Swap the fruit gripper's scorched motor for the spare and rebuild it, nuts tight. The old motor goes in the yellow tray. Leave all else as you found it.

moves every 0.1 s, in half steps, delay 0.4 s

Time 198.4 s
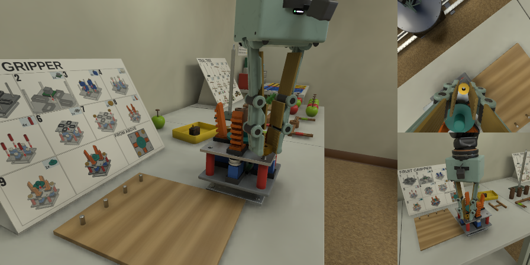C518 R529536348500600500405500468024e579347324

R499500502500502500500
R499500502500526500500
R499500502500558500500
R499500502500580500500
R499500502500586500500
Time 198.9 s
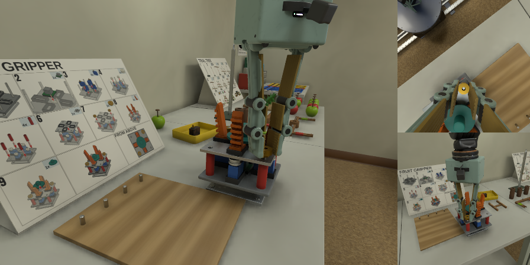C518 R529536348500600500405500468024e579347324

R499500502500584500500
R499500502500584500500
R499500502500584500500
R499500502500586500500
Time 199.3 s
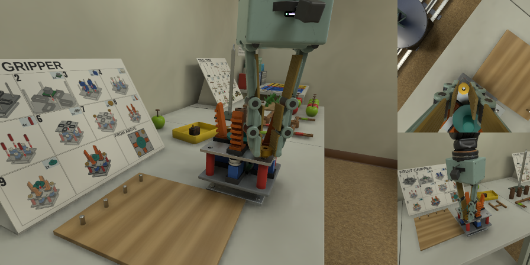C518 R529536348500600500400500509024e579347324

R499500502500584500500
R499500502500584500500
R499500502500584500500
R499500502500586500500
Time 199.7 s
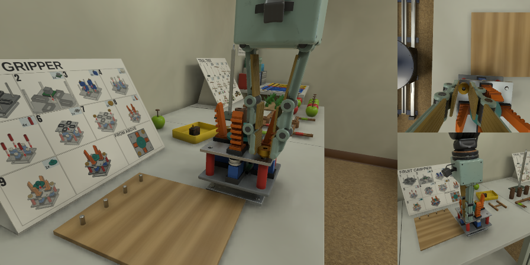C518 R529536348500600500423500564024e579347324

R499500502500586500500
R499500502500586500500
R499500502500586500500
R499500502500588500500
